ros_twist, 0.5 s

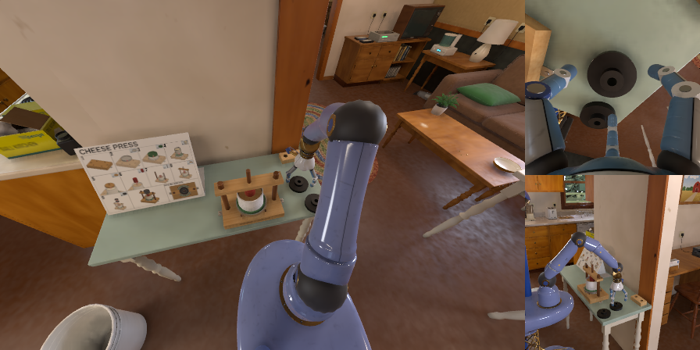R 506 -124 65, 1 0 -100, 14 -99 0, 111, tips 0 -64 147, 55 32 147, -55 32 147. Base. Camera 16 139 716, 63 -10 -77, -16 -99 0

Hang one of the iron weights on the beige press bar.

twist: {linear: {x: 0.001, y: 0.000, z: -0.089}, angular: {x: -0.02, y: 0.01, z: 0.00}}
gripper: {position: 0.112}
thumb: {thumb_x: 0.000, thumb_y: 0.000, thumb_z: 0.000}
index: {index_x: 0.000, index_y: 0.000, index_z: 0.000}
middle: {middle_x: 0.000, middle_y: 0.000, middle_z: 0.000}
cmd_vel: {linear: {x: 0.000, y: 0.000}, angular: {z: 0.000}}
